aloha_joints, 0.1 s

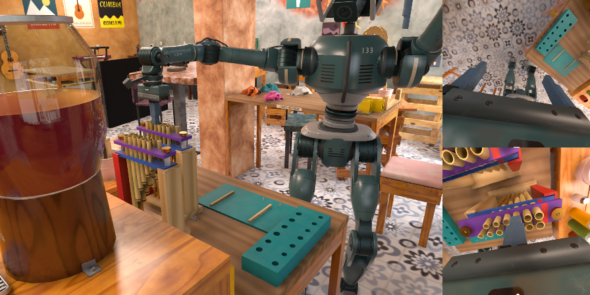R joints 115 69 -119 57 -80 89 9, 454 -605 327, 2 -1 -100, -39 -92 0, 0. L joints 142 15 -124 54 -41 108 -149, 488 166 614, 0 0 -100, 0 -100 0, 110. Torso joints 425. Base. Camera 1423 -69 615, -90 -28 -34, -29 96 -2
[2.480, 0.269, -2.160, 0.942, -0.721, 1.888, -2.598, 1.00, 2.012, 1.207, -2.080, 0.992, -1.392, 1.561, 0.150, 0.00, 0.425, 0.000, 0.000, 0.000]

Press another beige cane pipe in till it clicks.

[2.465, 0.244, -2.161, 0.901, -0.722, 1.902, -2.608, 1.00, 1.956, 1.199, -2.092, 0.968, -1.363, 1.522, 0.134, 0.02, 0.423, 0.000, 0.000, 0.001]
